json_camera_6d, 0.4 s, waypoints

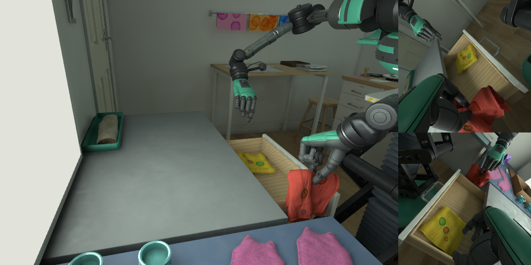R 177 -62 915, -3 92 39, 22 39 -90, 22, tips 15 22 124, 15 73 126, 7 44 74, -10 40 66, -21 39 59. L 272 104 576, -21 92 34, 22 39 -89, 0, tips 15 -38 124, 17 -53 125, 7 -45 63, -10 -43 56, -22 -42 51. Base. Camera 1089, 2 -92 -39
{"right": {"position": [0.177, -0.062, 0.915], "rotation": [0.975, -0.059, 0.212, 0.219, 0.388, -0.895], "gripper": 0.022, "thumb": [0.015, 0.022, 0.124], "index": [0.015, 0.073, 0.126], "middle": [0.007, 0.044, 0.074], "ring": [-0.010, 0.040, 0.066], "little": [-0.021, 0.039, 0.059]}, "left": {"position": [0.272, 0.104, 0.576], "rotation": [0.951, 0.113, 0.286, 0.224, 0.386, -0.895], "gripper": 0.000, "thumb": [0.015, -0.038, 0.124], "index": [0.017, -0.053, 0.125], "middle": [0.007, -0.045, 0.063], "ring": [-0.010, -0.043, 0.056], "little": [-0.022, -0.042, 0.051]}, "base": [0.000, 0.000, 0.000]}

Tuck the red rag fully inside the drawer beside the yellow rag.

{"right": {"position": [0.177, -0.062, 0.915], "rotation": [0.975, -0.059, 0.212, 0.219, 0.388, -0.895], "gripper": 0.022, "thumb": [0.015, 0.022, 0.124], "index": [0.015, 0.072, 0.126], "middle": [0.006, 0.044, 0.075], "ring": [-0.010, 0.040, 0.066], "little": [-0.021, 0.039, 0.059]}, "left": {"position": [0.264, 0.098, 0.604], "rotation": [0.957, 0.088, 0.277, 0.224, 0.387, -0.895], "gripper": 0.000, "thumb": [0.019, -0.065, 0.112], "index": [0.022, -0.028, 0.111], "middle": [0.007, -0.045, 0.063], "ring": [-0.010, -0.043, 0.056], "little": [-0.021, -0.042, 0.051]}, "base": [0.000, 0.000, 0.000]}
